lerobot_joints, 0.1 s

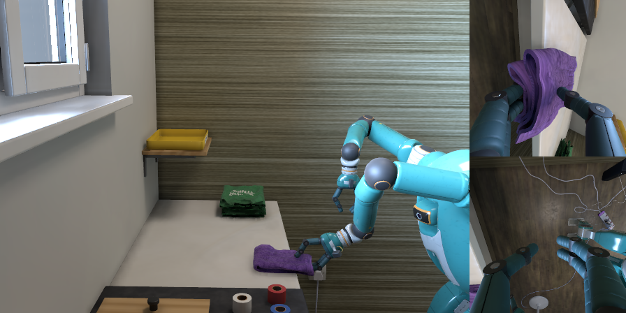R joints 124 91 -95 137 -79 76 69, 363 -240 113, 0 0 -100, -100 -1 0, 29, tips 0 -24 145, 12 22 147, -12 22 147. L joints 127 32 -128 113 -155 75 142, 584 54 26, 87 0 -50, 50 0 87, 28, tips 0 23 145, 12 -22 146, -12 -23 146. Torso joints 406. Base. Camera 826 1517 702, -1 -98 -21, -100 0 1
{"right_j1.pos": 123.8, "right_j2.pos": 90.6, "right_j3.pos": -95.5, "right_j4.pos": 136.5, "right_j5.pos": -78.6, "right_j6.pos": 76.3, "right_j7.pos": 68.9, "right_grip.pos": 23, "right_thumb_x.pos": 0.0, "right_thumb_y.pos": -23.7, "right_thumb_z.pos": 145.4, "right_index_x.pos": 11.5, "right_index_y.pos": 22.1, "right_index_z.pos": 147.1, "right_middle_x.pos": -11.5, "right_middle_y.pos": 22.4, "right_middle_z.pos": 146.8, "left_j1.pos": 127.0, "left_j2.pos": 31.7, "left_j3.pos": -128.0, "left_j4.pos": 113.3, "left_j5.pos": -155.3, "left_j6.pos": 74.6, "left_j7.pos": 142.0, "left_grip.pos": 22, "left_thumb_x.pos": 0.0, "left_thumb_y.pos": 22.9, "left_thumb_z.pos": 144.9, "left_index_x.pos": 11.5, "left_index_y.pos": -22.2, "left_index_z.pos": 146.4, "left_middle_x.pos": -11.5, "left_middle_y.pos": -22.7, "left_middle_z.pos": 146.3, "t1.pos": 405.6, "forward.pos": 0.0, "left.pos": 0.0, "turn_left.pos": 0.0}

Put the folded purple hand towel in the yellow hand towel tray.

{"right_j1.pos": 123.8, "right_j2.pos": 90.6, "right_j3.pos": -95.5, "right_j4.pos": 136.5, "right_j5.pos": -78.6, "right_j6.pos": 76.3, "right_j7.pos": 68.9, "right_grip.pos": 23, "right_thumb_x.pos": 0.0, "right_thumb_y.pos": -23.8, "right_thumb_z.pos": 145.4, "right_index_x.pos": 11.5, "right_index_y.pos": 21.9, "right_index_z.pos": 147.0, "right_middle_x.pos": -11.5, "right_middle_y.pos": 22.1, "right_middle_z.pos": 146.7, "left_j1.pos": 126.6, "left_j2.pos": 31.5, "left_j3.pos": -128.1, "left_j4.pos": 113.2, "left_j5.pos": -155.6, "left_j6.pos": 74.9, "left_j7.pos": 142.2, "left_grip.pos": 17, "left_thumb_x.pos": 0.0, "left_thumb_y.pos": 19.5, "left_thumb_z.pos": 144.9, "left_index_x.pos": 11.5, "left_index_y.pos": -17.7, "left_index_z.pos": 146.4, "left_middle_x.pos": -11.5, "left_middle_y.pos": -18.7, "left_middle_z.pos": 146.3, "t1.pos": 405.6, "forward.pos": 0.0, "left.pos": 0.0, "turn_left.pos": 0.0}
